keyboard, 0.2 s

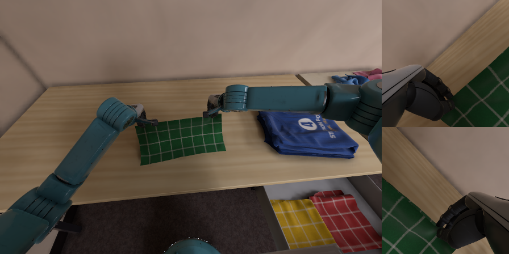R 92 434 450, -2 99 12, -17 -12 98, 0, tips 15 43 122, 23 54 125, 4 55 124. L -194 434 393, -2 99 12, 18 13 -98, 0, tips 17 -44 122, 22 -56 124, 4 -57 124. Base. Head -6 49. Camera 1330, 0 75 66, 100 0 0

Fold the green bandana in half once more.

R> r19 w7 i2 j1 L> a1 r19 w10 i2 e1
